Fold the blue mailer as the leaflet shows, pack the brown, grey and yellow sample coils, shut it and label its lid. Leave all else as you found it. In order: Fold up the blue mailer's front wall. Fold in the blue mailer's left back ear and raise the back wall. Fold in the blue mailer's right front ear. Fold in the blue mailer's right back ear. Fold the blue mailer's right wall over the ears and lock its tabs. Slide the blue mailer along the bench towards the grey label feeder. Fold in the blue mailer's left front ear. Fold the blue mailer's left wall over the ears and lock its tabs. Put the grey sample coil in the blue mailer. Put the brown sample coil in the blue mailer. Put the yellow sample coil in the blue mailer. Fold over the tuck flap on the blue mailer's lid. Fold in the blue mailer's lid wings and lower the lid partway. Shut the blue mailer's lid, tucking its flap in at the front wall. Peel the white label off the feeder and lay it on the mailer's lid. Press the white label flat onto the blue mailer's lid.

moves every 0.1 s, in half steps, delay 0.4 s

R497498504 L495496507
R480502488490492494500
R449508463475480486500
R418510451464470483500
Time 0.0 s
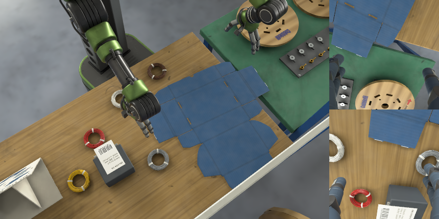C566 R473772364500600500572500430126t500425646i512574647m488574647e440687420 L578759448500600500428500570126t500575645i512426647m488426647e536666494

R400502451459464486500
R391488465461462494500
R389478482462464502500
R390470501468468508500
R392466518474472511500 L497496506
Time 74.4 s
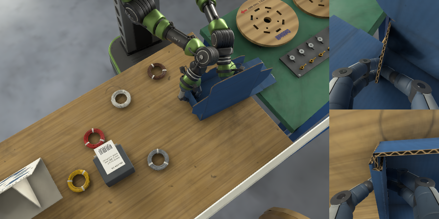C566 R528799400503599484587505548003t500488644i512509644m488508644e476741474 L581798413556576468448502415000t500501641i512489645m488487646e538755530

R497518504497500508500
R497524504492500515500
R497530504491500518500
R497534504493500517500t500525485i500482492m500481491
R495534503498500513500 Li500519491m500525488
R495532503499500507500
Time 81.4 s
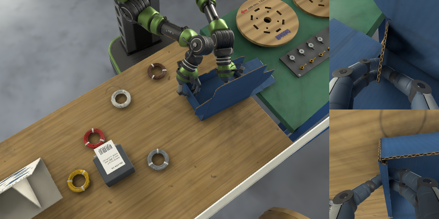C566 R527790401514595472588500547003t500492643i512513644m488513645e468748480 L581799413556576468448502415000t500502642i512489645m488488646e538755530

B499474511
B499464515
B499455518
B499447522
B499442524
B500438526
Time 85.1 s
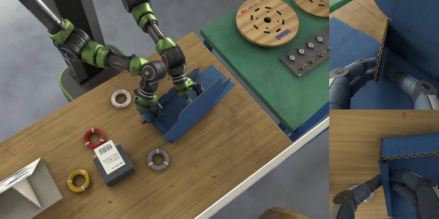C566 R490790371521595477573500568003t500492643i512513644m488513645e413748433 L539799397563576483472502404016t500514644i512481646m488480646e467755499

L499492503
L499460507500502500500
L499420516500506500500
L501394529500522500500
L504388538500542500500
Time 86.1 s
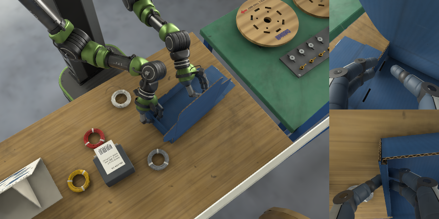C566 R490790371521595477573500568003t500492644i512512644m488512645e413748433 L539777403557576470452502413023t500520645i512481646m488478646e467756504

hold
hold
hold
hold
hold
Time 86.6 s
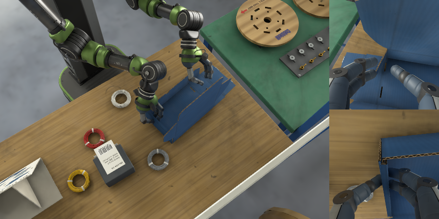C566 R490790371521595477573500568003t500492644i512512644m488512645e413748433 L540768407550576458434502425022t500520645i512481646m488480646e470756505

L497498504
hold
hold
L498498501
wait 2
Rt500513494i500489496m500486494 L493488517510518468500t500509500i500492500m500492500
R498496501t500501500i500499500m500499500 L487480536520536435500t500517500i500483500m500484500
R496486502t500499500i500501500m500501500 L482474548528548415500t500524500i500476500m500477500
R496476502t500498500i500503500m500503500 L483474550531552413500t500526500i500473500m500474500
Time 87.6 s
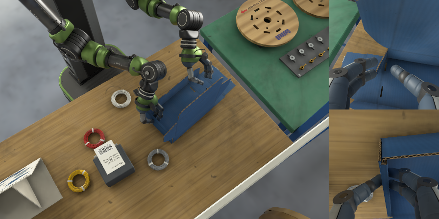C566 R490790371521595477573500568003t500492644i512512644m488512645e413748433 L540768407550576458434502425022t500520645i512481646m488480646e470756505

R498476501t500497499i500503499m500503499 L488476549535554416500t500527500i500473500m500472500
R500476500t500493500i500505500m500505500 L489480549539556419500t500525500i500477500m500476500
R503454501502500499500t500492500i500506501 L492484549540556422500t500523499i500476499m500476499
R511428503504498495500t500493501i500503502 L495488550544554425500
R540436511516492483500t500496501m500501501 L497492554549552429500
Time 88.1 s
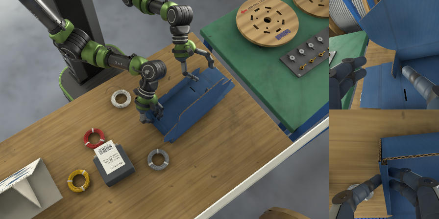C566 R490788372521595477573500568009t500489644i512515645m488515646e413747432 L538763415570552451429550451076t500548646i512454647m488454647e461759515

R570464517527486470500 L497494558553552434500i500498500
R595492522536482461500 L498498560557552441500
R602506523539482457500 L500502561562550445500t500500501
R591528522533484464500 L502506560564550450500
R571550519525490474500 L501510558567550456500
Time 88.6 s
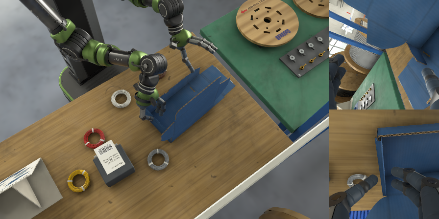C566 R494777373528595483571492570022t500480645i512520646m488519646e417745430 L537760427569530433462593502126t500575645i512426646m488426646e453760525

R552578518514494484500 L501512554570552461500
R535594515 L503516548574554465500
R522590511 L504520541577556471500
R513574507 L502526535578558477500
R505556504 L503532528580558481500
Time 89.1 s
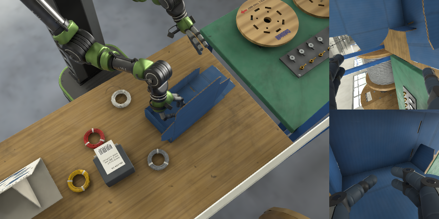C566 R514781377550586509557459571023t500480645i512520646m488519647e421741425 L537761439554538425507587549126t500575646i512426646m488426646e450761528

R499542503 L502534521580558485500
R496526502 L502540517578552489500
Rt500496502 L501546515569544493500
R498518505t500493503 L504552516546528496500
Rt500491504 L503554514522512500500
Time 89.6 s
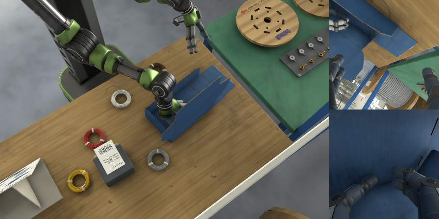C566 R520799379553584512555455571021t500482644i512520646m488519647e423739425 L538768449532574441556535575126t500575646i512426646m488426646e456760522

Rt500489504 L505556504
Rt500488505 L504556491
Rt500487505 L501564484
Rt500486505 L499570485
Rt500485505 L520552487
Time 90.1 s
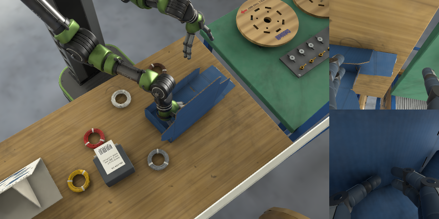C566 R520800379554584511555456571016t500486643i512520646m488519647e423739425 L538779453524591467575505566126t500575646i512426646m488426646e458760519

Rt500484505 L548524484
Rt500483505 L566504470499502503500
Rt500482505 L566500454499502507500
Rt500481505 L554500435498504510500
Rt500480505 L536498422498502510500
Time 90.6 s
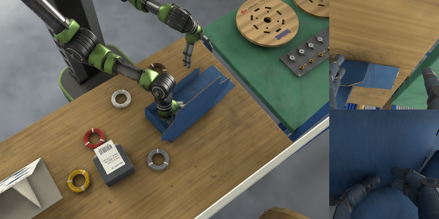C566 R520800379554584511555456571018t500484644i512520646m488519647e423739425 L540793450524591467574505567126t500575646i512426646m488426646e459760518

Rt500480505 L512500415498502510500
Rt500479505 L488502413501502511500m500500501
Rt500479505 L472504425502504512500
Rt500478504 L461504439503502514500
Rt500477504 L451504454506502515500
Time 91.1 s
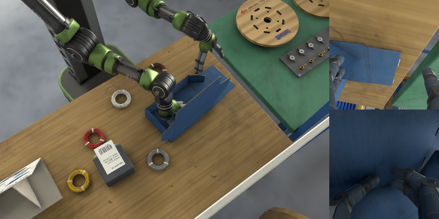C566 R520799379553584511555456571019t500483644i512520646m488519647e423739425 L552793437518592466575510565126t500575646i512426646m488426646e472755505

L443504464507502517500
Rt500477504 L439506478507502517500i500497499
Rt500477504 L440506489506502515500
Rt500476504 L458506497i500497499
L477504499i500497499
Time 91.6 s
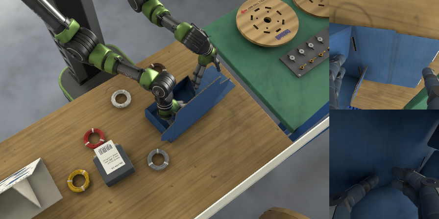C566 R520799380554584511555456571021t500482645i512520646m488519647e423739425 L544794423507594468575516564126t500575646i512428647m488426647e475752496

Rt500475504
hold
L500500500
Rt500475504
hold
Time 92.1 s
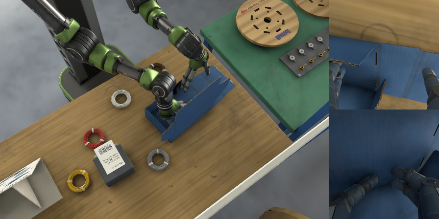C566 R520799380554584511555456571021t500481645i512520646m488519647e423739425 L535795421499596471574520564126t500575646i512427647m488426647e473752495

Rt500474504
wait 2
Rt500473504
L502494499
L508458498i500497499
L520422496i500497498
L536408495499500498500
Rt500473504 L553422497498500496500i500500499
L577454500495500491500i500501501
L599484504495498487500i500502501
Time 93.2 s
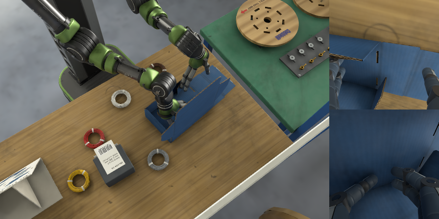C566 R520799380554584511555456571022t500480645i512520646m488519647e423739425 L535791420499596471574520564126t500575646i512425646m488426647e474752495

L613502504494498485500
L616510505493498483500
L603522502494498485500
L584538501495498487500
Rt500472504 L549566495495498491500
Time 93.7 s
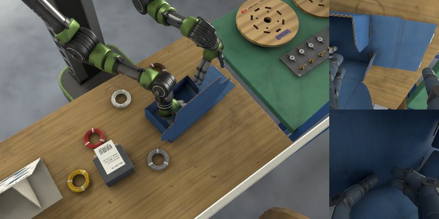C566 R520799380554584511554456571022t500480645i512520646m488519647e423739425 L554778421506594468575517564126t500575646i512426646m488426647e483746490

L511586490
L464572487496500497500
L431540484496502500500
L422514476494502501500
L429506463494502501500
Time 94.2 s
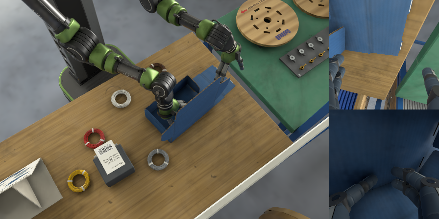C566 R520799380554584511555456571022t500480645i512520646m488519647e423739425 L570787421514592464576514564126t500575646i512426646m488426647e489744489

L444504450495502498500
L457502439m500500499
L474500430496500497500
L489500427
L497500447m500497498
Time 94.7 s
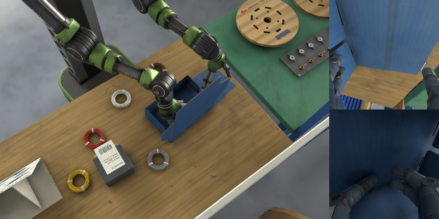C566 R520799380554584511554456571023t500480645i512520646m488519647e423739425 L557794415514591461576516563126t500575646i512426646m488426647e481748492

Lm500497499
hold
L501500497
Lm500499500
L500492500
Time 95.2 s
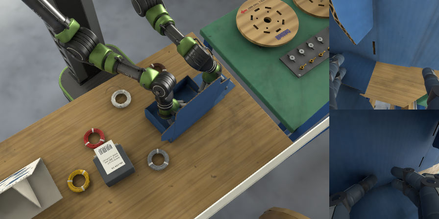C566 R520799380554584511555456571022t500480645i512520646m488519647e423739425 L552794402515590459577516562126t500575646i512426646m488426646e481744484

L497452508505498497500
Rt500472504 L500412521510496493500
L517410541513494491500
L540438563513494491500m500501500
L567478585514492493500
L585502598514492493500
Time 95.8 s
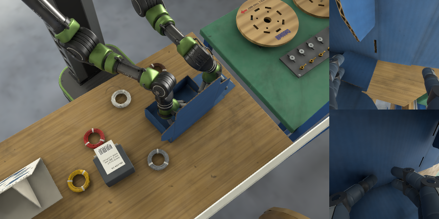C566 R520799380554584511555456571023t500480645i512520646m488519647e423739425 L552789403516590460576514563126t500575646i512426646m488425646e481744484

Rt500472503 L594514606515492490500
L594518606515494490500
L592518606515494490500
L587520601513494491500
L572532582511494492500
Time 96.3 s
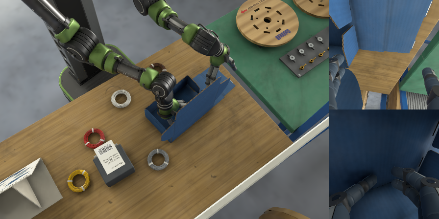C566 R520799380554584511554456571023t500480645i512520646m488519647e423739425 L565780420524593471574502568126t500575646i512426646m488426646e484746489

L551546559508496494500
L528562533
L512568514
L503552501
hold
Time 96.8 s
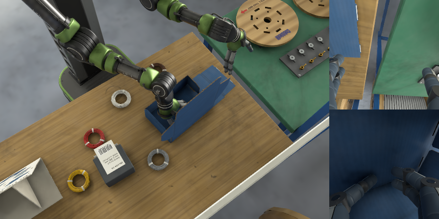C566 R520799380554584511555456571023t500479645i512520646m488519647e423739425 L584785443531593481570491570126t500575646i512426646m488426646e489746496

hold
hold
hold
hold
hold
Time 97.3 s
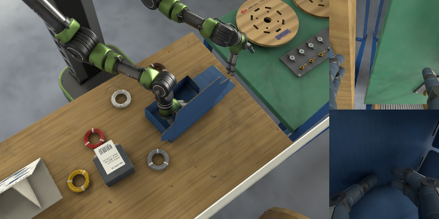C566 R520799380554584511555456571023t500479645i512520646m488519647e423739425 L587796446532593482570489571126t500575646i512426646m488426646e489747497

L500502496
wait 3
Rt500473504 L499510494503502501500
L498518492503504501500
L495520491
L496514493
L490508489
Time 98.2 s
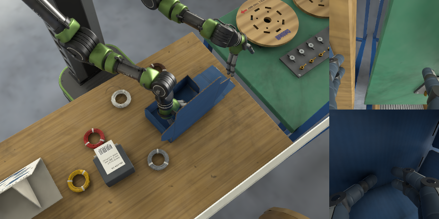C566 R520799380554584511555456571023t500479645i512520646m488519647e423739425 L587796445532593482570489571126t500575646i512426646m488426646e489747496

L485504485
L483502484
L486500487
L493498490
L496496493i500493498
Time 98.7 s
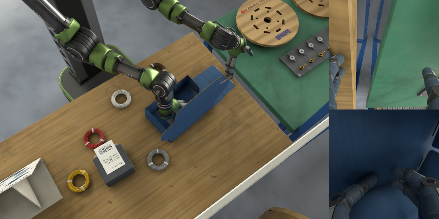C566 R520799380554584511555456571023t500479645i512520646m488519647e423739425 L586799444532593483571489569126t500575646i512426646m488426646e489746496

L497490495i500491497
L497482495i500490497
L495474494i500489496
Rt500474503 L494466492i500488495
L491458491i500486495
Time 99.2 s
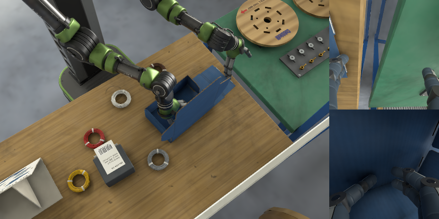C566 R520799380554584511555456571023t500479646i512520646m488519647e423739425 L584798442532593483571488569126t500575646i512432649m488426646e488747495

L489452488i500485494
L484446483i500485494
Rt500474504 L477444478i500484493
L472450472i500484492
L464462467i500484492
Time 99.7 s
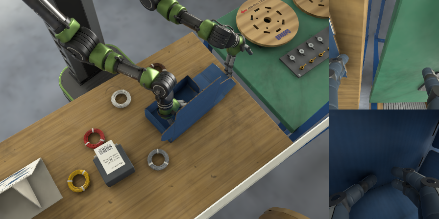C566 R520799380553584511555456571023t500479645i512520646m488519647e423739425 L583792442532593483571488569126t500575646i512432649m488426646e488747495

L464480467i500485492
L468494469
L478502480i500492495
L493504490500502500500i500496497
L521502514496514497500i500499499
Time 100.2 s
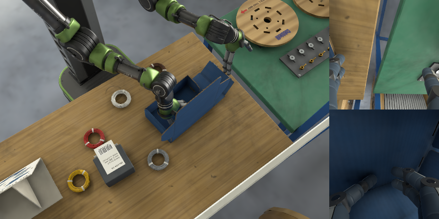C566 R520799380554584511555456571023t500479645i512520646m488519647e423739425 L579781438532593483571488570126t500575646i512425647m488426646e487746493

L548504536492528497500i500500501
L563522546486546496500i500501501
L561546543483562493500i500502502
L543564527479574491500i500506503
L523570510477580490500i500507503
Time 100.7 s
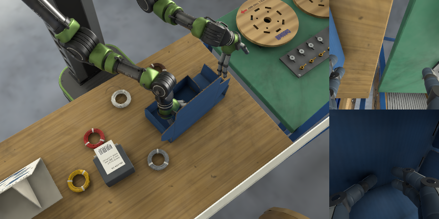C566 R520799380554584511555456571023t500480645i512520646m488519647e423739425 L576780435532593481573489568126t500575646i512418642m488426646e486747492

L504564495478572489500
L493552488481556490500
L492534489487534493500
L494516492
hold
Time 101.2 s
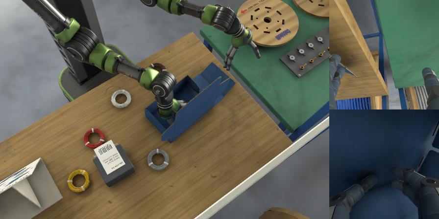C566 R520799380554584511555456571023t500479646i512520646m488519647e423739425 L587791441518587454597492521126t500575646i512424646m488426646e486752507

hold
L499500498
L497500495t500496500i500505501m500505501
L480502479t500488500i500513501m500513501
L462504461i500512500m500512500
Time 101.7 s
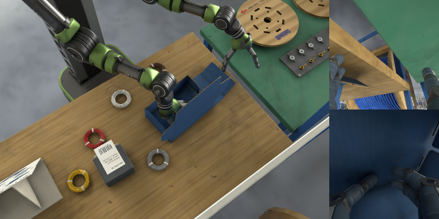C566 R520799380554584511555456571023t500479646i512520646m488519647e423739425 L585797440511583445599489502126t500575646i512425646m488426646e485752509

L451500454t500490499i500510499m500510499
L447496455t500490499i500510499m500510499
L451496458500502504500t500489500i500511500m500511500
L454496461500506509500t500488500i500512500m500512500
L464490465500508513500t500488500i500512500m500512500
Rt500473503 L471482470501510515500t500499500i500501500m500500499
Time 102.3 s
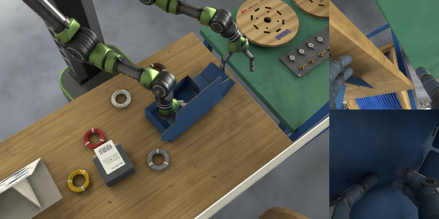C566 R520799380554584511555456571023t500479646i512520646m488519647e423739425 L579797434511583445599489502103t500561646i512440647m488441647e481754508

L472474472502510517500t500491500i500507500m500507500
L470470473504508516500t500479498i500517499m500516499
L460484480507492514500t500467493i500526497m500525497
L451498488511472512500t500502500i500499500m500498500
L444496489515456512500i500491501m500488501
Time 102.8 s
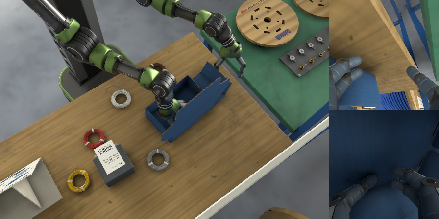C566 R520799380554584511555456571023t500479646i512520646m488519647e423739425 L571795427503583445600496498075t500547646i512454647m488455647e481753507

L444484484517446511500m500480502
L441474479518442513500m500483500
L440472473519442515500m500484500
Rt500474503 L456466455517444516500t500501500i500494501m500486500
L471462441514450513500i500491501m500487500
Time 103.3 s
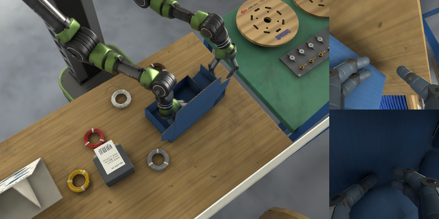C566 R520799380554584511555456571023t500479645i512520646m488519647e423739425 L560791423500587451599508513056t500538645i512462647m488467646e478753503

Rt500475503 L469466437511460512500i500489501
Rt500475504 L454476443506470511500i500491501m500496501
Rt500475504 L440492446502482508500m500502501
L439504448i500495500m500508500
L458508463501498502500m500509500
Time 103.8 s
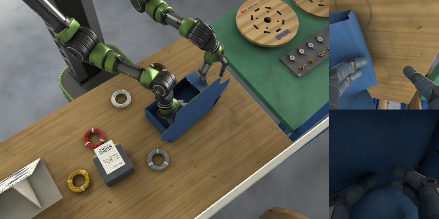C566 R520798380554584511554456571024t500478645i512520646m488519647e424739425 L551782415508592463583514553068t500541646i512462646m488452646e480748490

L481506481
hold
Li500499500m500502500
Li500501500
hold
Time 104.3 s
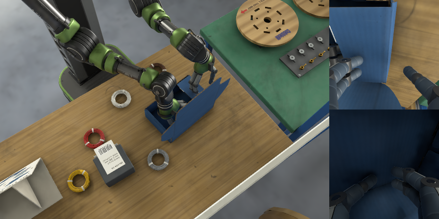C566 R520799380554584511554456571023t500479645i512520646m488519647e423739425 L540781405508593465576517562068t500541646i512456647m488457647e478746484

Li500502500
Li500503500
L502504499i500503500
Li500503500
Li500503500
hold
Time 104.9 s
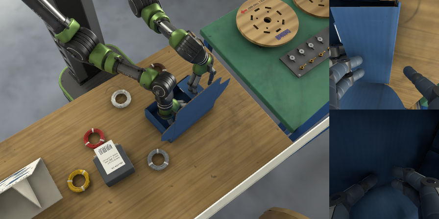C566 R520799380554584511554456571023t500479645i512520646m488519647e423739425 L540781405508593465576517562067t500541646i512456646m488459647e478746484

Li500503501
hold
L490514498t500495500i500506500m500505500
L472534499i500505500
L467544497502500499500t500495500i500505500m500505500
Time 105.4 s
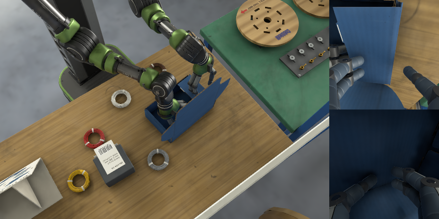C566 R520799380554584511554456571023t500479645i512520646m488519647e423739425 L540781405508593465577517562066t500541646i512459646m488459647e478746484

L476540497t500495500i500505500m500505500
Rt500475504 L489532497503500501500t500495500i500505500m500505500
L496526497t500495500i500505500m500505500
L499524498503500501500t500495500i500499500m500505500
L502524499503500501500t500500499i500499500m500505500
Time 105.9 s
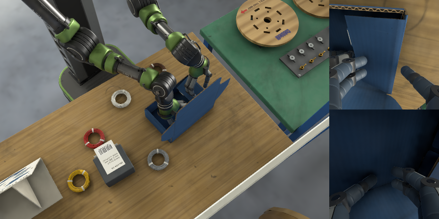C566 R520799380554584511554456571023t500479645i512520646m488519647e423739425 L535787405508594466577516562054t500536646i512465647m488464647e475747486

L503524501504500503500t500501500m500505500
L505524502m500506500
L506522503503500501500m500506500
L507520505503500501500t500494499i500504499m500504499
L507518505m500503499
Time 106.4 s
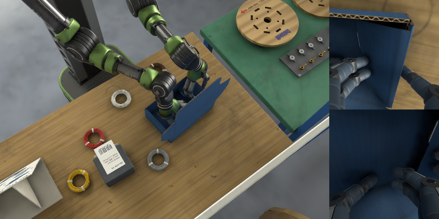C566 R520799380554584511554456571023t500479645i512520646m488519647e423739425 L535792405507594467576516563048t500533645i512465647m488472647e475747486

L507516505503500501500t500493499i500505500m500504499
L508514507503500501500i500504500
L508512507t500497500i500504500m500504500
L509510509503500501500t500497500i500504500m500505500
L509510509t500496499i500504499m500506499
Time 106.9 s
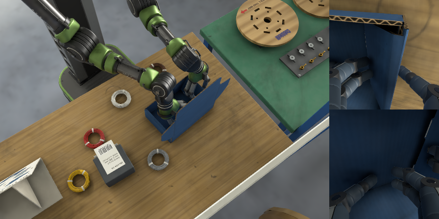C566 R520799380554584511554456571023t500480645i512520646m488519647e423739425 L536796406506595469576516563039t500528645i512469646m488475646e476747486

L511508508504498503500t500495499i500505499m500507499
L511508508t500494499i500505500m500508499
L508504507503500501500t500495499i500505499m500509498
L508502507t500496499i500506499m500510498
L508500507t500497499i500507498m500512497
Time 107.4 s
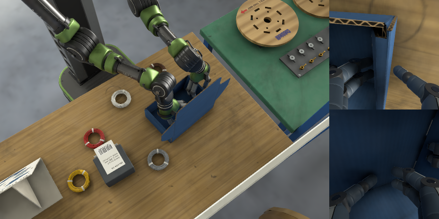C566 R520799380554584511554456571023t500480645i512520646m488519647e423739425 L538798407505595470576516563030t500522644i512474646m488477646e477747486

Rt500474504 Lt500497499i500508498
Lt500497499m500512497
L507502505502498499500t500497499i500509498m500513497
Lt500497499m500514497
Lt500497499i500510498m500515496
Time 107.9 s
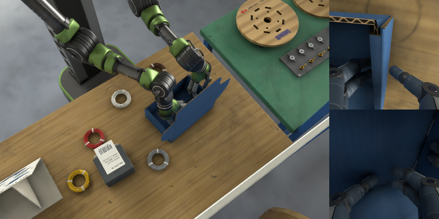C566 R520799380554583511554455571022t500480645i512520646m488519647e423739425 L539798408504596471576516563023t500515642i512474646m488477647e477747486

Rt500473504 Lt500497499i500511497
Lm500516495
L507500505499500503500t500497499i500512497m500517495
L507498505497500506500t500496498i500513496
L508496507491498509500t500495497m500518494
L508496507489498510500t500494497i500513496m500518494
L508496507490498512500t500491497i500517495m500522493
L508494507492500511500t500491497i500517495m500523493
L508494507493500508500t500490496i500517494m500523492
